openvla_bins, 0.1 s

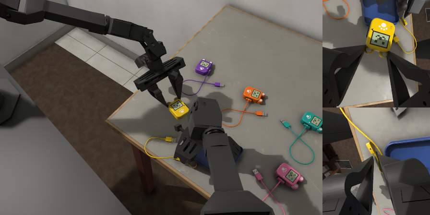R 68 148 731, -17 73 66, 51 -51 69, 10. L 31 -22 765, 37 81 46, -81 52 -27, 42. Camera 703, -3 -56 -83

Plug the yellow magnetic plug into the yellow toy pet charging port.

128 128 129 127 128 128 22 128 128 128 128 128 128 122
